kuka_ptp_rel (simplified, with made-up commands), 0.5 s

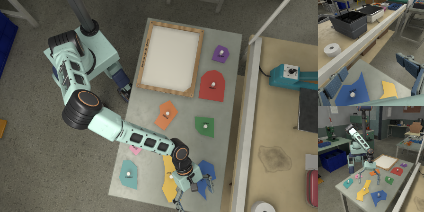R joints 17 57 42 81 67 -40 86, 830 23 201, 79 -21 -57, -11 -97 20, 138. Torso joints 375. Camera 570 21 1164, -15 13 -98, 63 78 1

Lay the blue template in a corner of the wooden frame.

PTP_REL {A1 -9.32, A2 11.90, A3 10.77, A4 -11.83, A5 3.09, A6 -22.49, A7 10.70}
